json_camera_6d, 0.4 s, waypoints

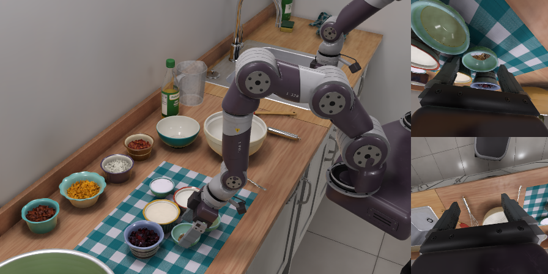R 356 -121 1553, -4 83 55, -46 47 -75, 94. L -50 244 1324, -53 70 48, -4 54 -84, 87. Camera 981, 5 -84 -55
{"right": {"position": [0.356, -0.121, 1.553], "rotation": [0.888, 0.282, -0.363, -0.459, 0.474, -0.752], "gripper": 0.094}, "left": {"position": [-0.050, 0.244, 1.324], "rotation": [0.846, 0.466, 0.260, -0.042, 0.544, -0.838], "gripper": 0.087}}

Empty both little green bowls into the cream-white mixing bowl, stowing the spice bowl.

{"right": {"position": [0.356, -0.121, 1.553], "rotation": [0.888, 0.282, -0.363, -0.459, 0.474, -0.752], "gripper": 0.094}, "left": {"position": [-0.053, 0.253, 1.330], "rotation": [0.845, 0.467, 0.261, -0.042, 0.544, -0.838], "gripper": 0.087}}
